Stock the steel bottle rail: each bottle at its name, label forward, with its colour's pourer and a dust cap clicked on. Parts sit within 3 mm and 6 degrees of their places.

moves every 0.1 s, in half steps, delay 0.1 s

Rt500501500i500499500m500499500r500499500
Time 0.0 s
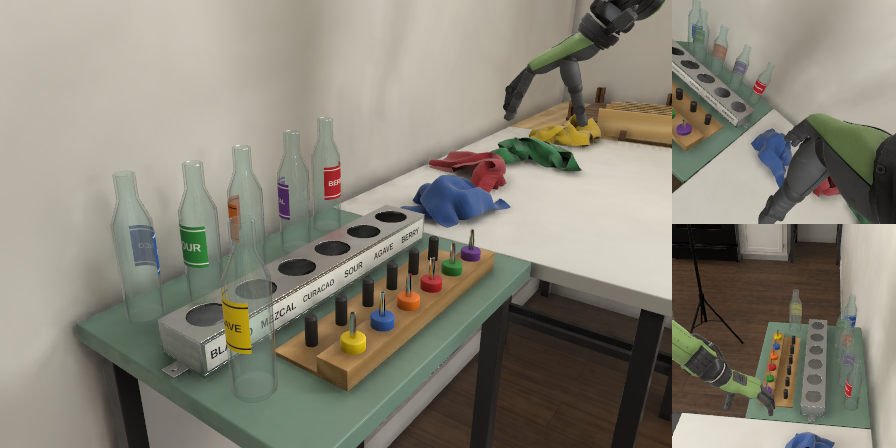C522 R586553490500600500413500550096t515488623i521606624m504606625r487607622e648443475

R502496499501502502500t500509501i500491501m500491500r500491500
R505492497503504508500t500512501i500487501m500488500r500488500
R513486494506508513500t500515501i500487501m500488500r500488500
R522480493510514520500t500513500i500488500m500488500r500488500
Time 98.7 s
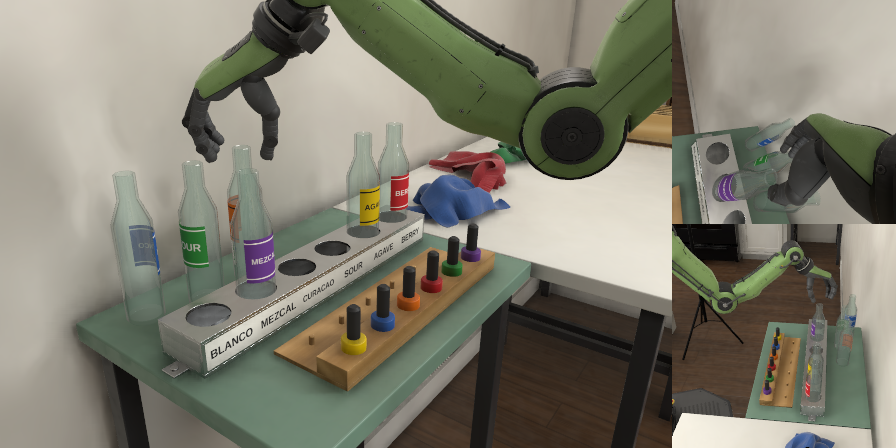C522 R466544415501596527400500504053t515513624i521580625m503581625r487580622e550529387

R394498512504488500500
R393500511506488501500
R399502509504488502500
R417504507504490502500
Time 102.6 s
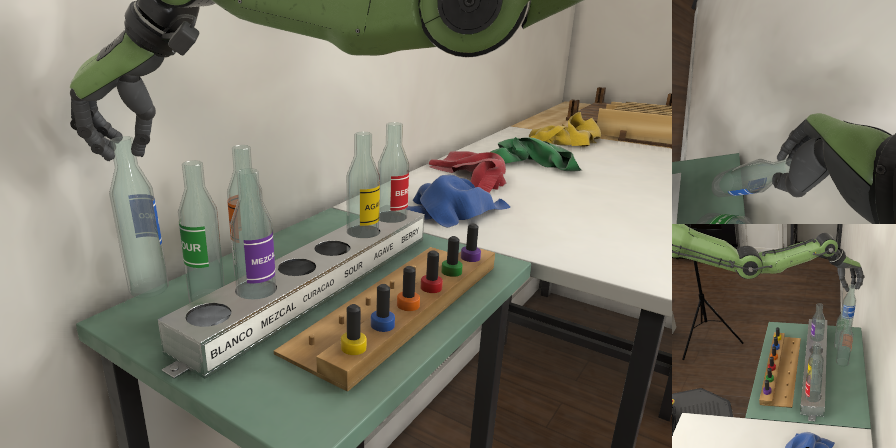C522 R437542415497595531401500489019t515531624i521563625m503565625r487559622e532510386

R574484441500490500500
R576496440500488500500
R567502446499488498500
R549508462499492498500
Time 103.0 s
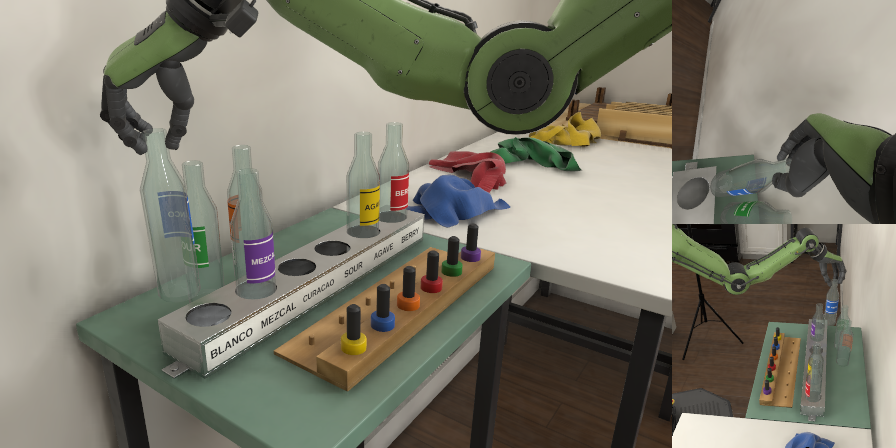C522 R452540403494595531402499481019t515531624i521563625m503565625r487559622e543524378

R532510475499494498500
R516510488t501518494m501492497
R506506494
hold
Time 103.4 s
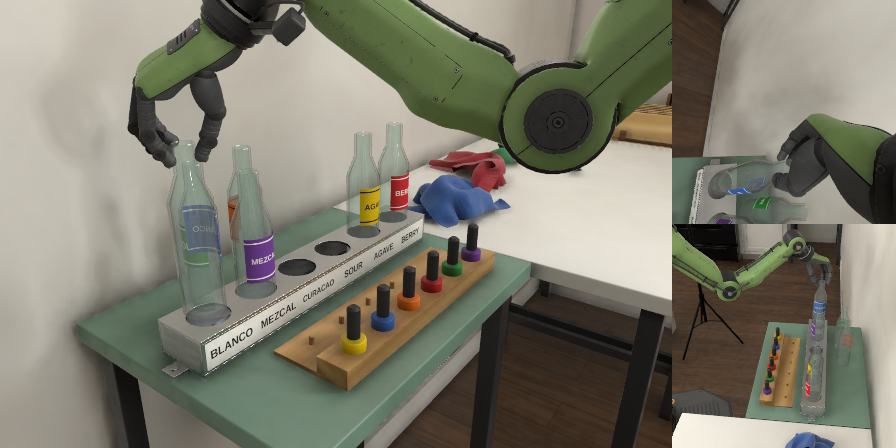C522 R458542399493595530402500478019t515531624i521563625m504565625r487559622e546528376

R502500499
hold
hold
hold
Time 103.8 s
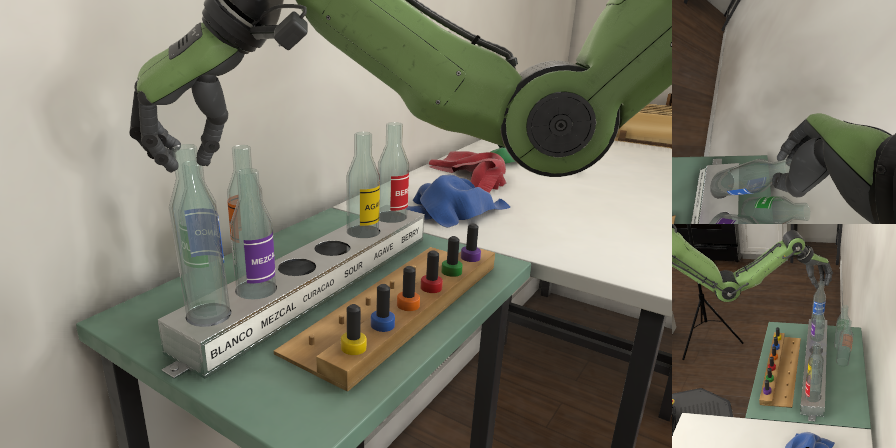C522 R458542398494595530402500478019t515531624i521563625m504565625r487559622e547528376

R499496503
hold
R499498503
R502502503500502500500
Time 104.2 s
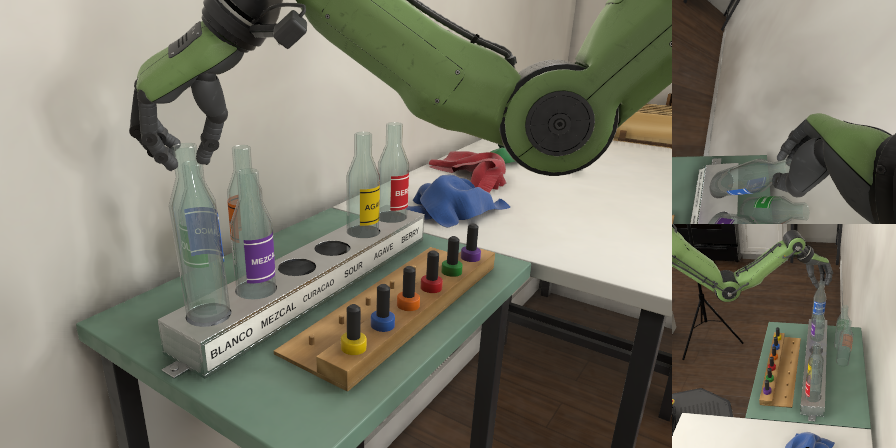C522 R458542399494595530402500478019t515531624i521563625m504565625r487559622e546528376

R502508503
R501514502
R500518500
R500518500
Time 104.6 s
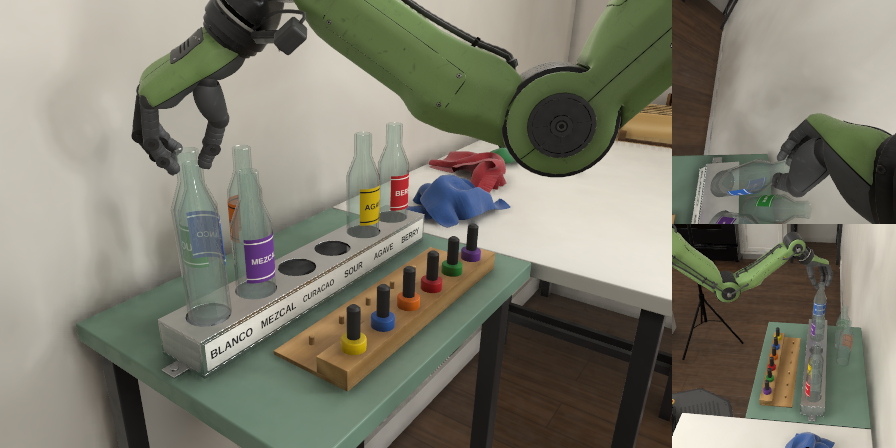C522 R458544399494595530402500479019t515531624i521563625m504565625r487559622e547529376

R502512499
R502504499
hold
hold
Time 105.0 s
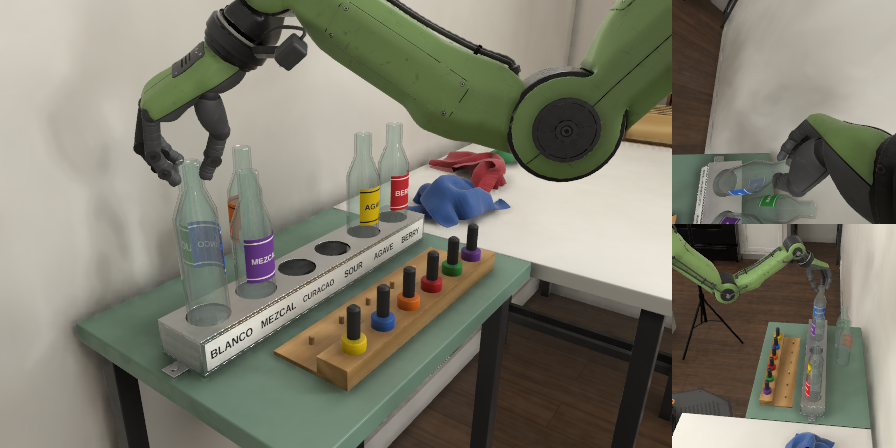C522 R458547399494595530402500479019t515531624i521563625m504565625r487559622e548529376

R500510500t500516495i499489497m501492496
R503524501t500515495i499490497
R504536502500502500500t500514496m501493497
R504536502497506499500i500491498
